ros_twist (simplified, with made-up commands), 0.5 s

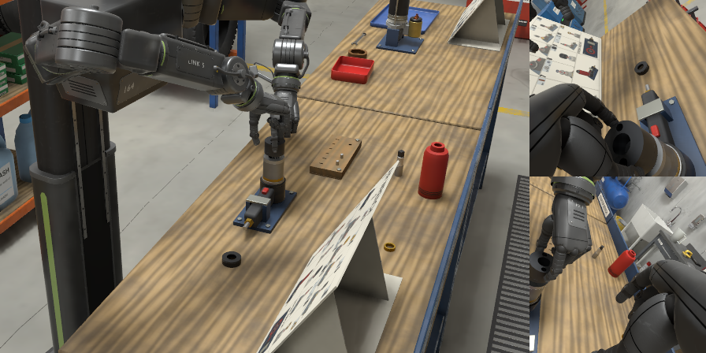R 436 -2 250, 3 17 -98, 46 87 17, 38, tips 12 5 104, 13 73 106, 6 36 62, -8 34 55, -18 33 50. L 380 132 158, -3 -1 -100, -44 90 1, 27, tips 13 -11 105, 13 -65 105, 6 -37 53, -8 -35 47, -18 -35 43. Base. Camera 1070 -1224 920, -41 77 -49, 87 48 4

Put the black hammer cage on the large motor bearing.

right_twist: {linear: {x: 0.000, y: 0.000, z: 0.000}, angular: {x: 0.00, y: 0.00, z: 0.00}}
right_gripper: {position: 0.038}
right_thumb: {thumb_x: 0.000, thumb_y: 0.000, thumb_z: 0.000}
right_index: {index_x: 0.000, index_y: 0.000, index_z: 0.000}
right_middle: {middle_x: 0.000, middle_y: 0.000, middle_z: 0.000}
right_ring: {ring_x: 0.000, ring_y: 0.000, ring_z: 0.000}
right_little: {little_x: 0.000, little_y: 0.000, little_z: 0.000}
left_twist: {linear: {x: -0.001, y: -0.001, z: -0.006}, angular: {x: 0.00, y: 0.00, z: -0.02}}
left_gripper: {position: 0.013}
left_thumb: {thumb_x: -0.002, thumb_y: 0.029, thumb_z: 0.005}
left_index: {index_x: -0.003, index_y: -0.026, index_z: 0.007}
left_middle: {middle_x: 0.000, middle_y: 0.000, middle_z: 0.000}
left_ring: {ring_x: 0.000, ring_y: 0.000, ring_z: 0.000}
left_little: {little_x: 0.000, little_y: 0.000, little_z: 0.000}
cmd_vel: {linear: {x: 0.000, y: 0.000}, angular: {z: 0.000}}
